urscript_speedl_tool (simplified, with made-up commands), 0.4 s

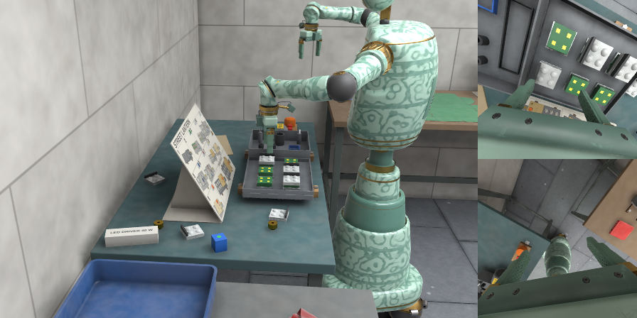R 352 483 2484, -1 100 0, 77 1 64, 110. L 106 654 1682, 0 100 0, 7 0 -100, 86. Base. Camera 792, 0 39 92, 100 0 0

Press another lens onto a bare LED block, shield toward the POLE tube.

right: speedl(in_tool([0.000, 0.000, 0.000, 0.00, 0.00, 0.00]), a=5)
right: rq_move(0)
left: speedl(in_tool([-0.005, 0.162, 0.012, -0.01, -0.01, -0.73]), a=5)
left: rq_move(56)
set_base([0.000, 0.000, 0.000])
